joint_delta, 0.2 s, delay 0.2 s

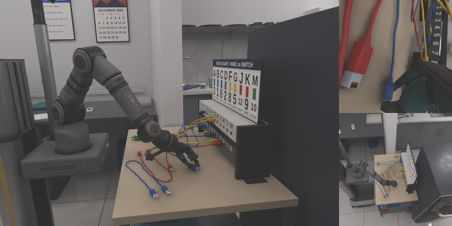R joints 47 35 14 112 -77 -31 -19, 530 -202 17, 54 -42 -73, 61 79 0, 12, tips 13 22 105, 13 57 106, 6 36 60. Torso joints 483. Base. Camera 352 -933 394, 12 97 -23, 99 -13 -3

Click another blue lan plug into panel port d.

R505416499531426496602500t500500500i500500500m499501503 B500500500
